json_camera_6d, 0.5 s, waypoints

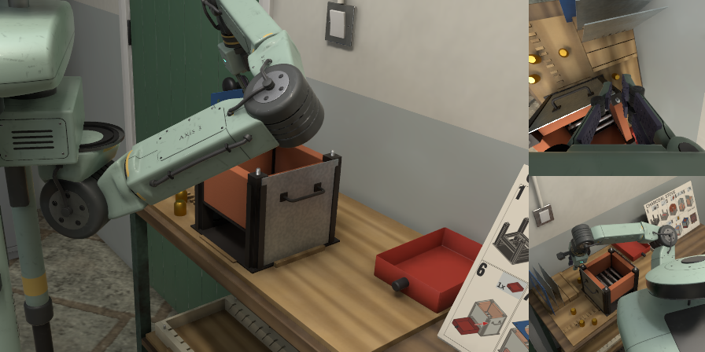R -7 -156 1282, 27 76 59, 89 -44 15, 16. Base. Camera 600, 4 -92 -39
{"arm": {"position": [-0.007, -0.156, 1.282], "rotation": [-0.375, -0.485, 0.790, 0.886, -0.440, 0.150], "gripper": 0.016}, "base": [0.000, 0.000, 0.000]}

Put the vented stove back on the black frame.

{"arm": {"position": [-0.016, -0.180, 1.331], "rotation": [0.196, -0.656, 0.729, 0.933, -0.104, -0.344], "gripper": 0.016}, "base": [0.000, 0.000, 0.000]}
